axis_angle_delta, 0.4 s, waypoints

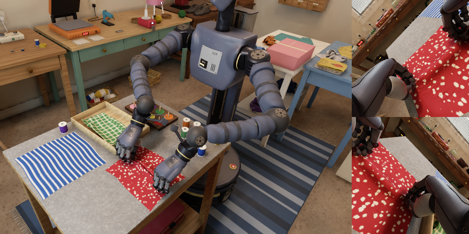R 683 88 793, 8 2 -100, 97 25 8, 1, tips 16 44 120, 21 60 124, 4 60 124, -13 58 122, -27 60 110. L 681 267 794, 7 -2 -100, -98 19 -7, 0, tips 16 -42 122, 21 -56 124, 4 -57 124, -12 -53 122, -27 -55 110. Base. Camera 1101 669 1525, -61 -53 -59, -69 72 7

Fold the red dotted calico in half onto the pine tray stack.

right position: 0.0 0.0 -0.6; rotation: 0.26 -0.96 0.04 1.7; gripper: 0.0; thumb: 0.1 1.0 -0.4; index: -0.1 -1.0 -0.3; middle: 0.1 -0.4 -0.1; ring: 0.0 -0.2 0.0; little: 0.0 -0.3 0.0
left position: -0.1 0.2 -0.4; rotation: -0.11 -0.99 -0.03 2.3; thumb: 0.1 -1.6 -0.7; index: 0.0 1.0 -0.3; middle: 0.0 0.5 -0.1; ring: 0.0 0.1 0.0; little: 0.0 0.1 0.0
base: 0.0 0.0 0.0
